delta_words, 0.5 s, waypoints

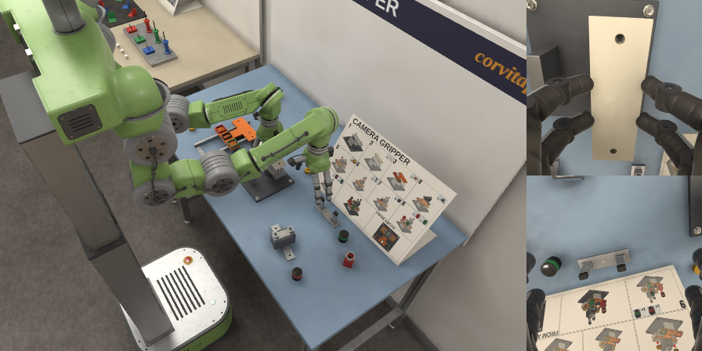R 145 985 800, 0 100 0, -36 0 93, 126, tips 18 -74 147, 18 74 147, -18 74 147, -18 -74 147. L 11 1060 995, 1 100 0, 83 0 56, 38, tips 18 29 146, 18 -25 146, -18 -25 146, -18 28 146. Base. Camera 1174, -1 77 64, 100 1 0

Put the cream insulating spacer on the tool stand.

R away 1 ccw 1 L down 8 tipaway 0 close 15t500479492i500534485m500535485r500462484 B500500500
